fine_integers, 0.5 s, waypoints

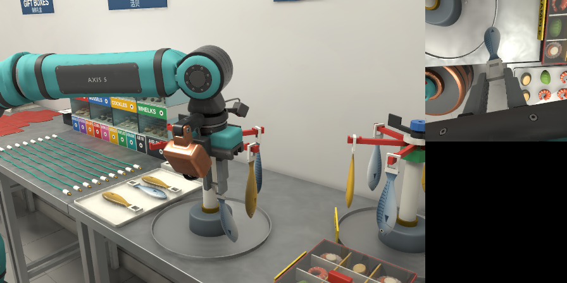R 553 -432 210, 8 5 -100, 51 -86 0, 23. Base. Camera 239 -1063 528, 42 85 -31, 89 -45 -3
55297,-43178,20952,-30059,-8160,-1400,2340,0,0,0

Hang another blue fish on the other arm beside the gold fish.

52388,-37610,26617,-28383,-13472,-21,2179,-3,6,-1
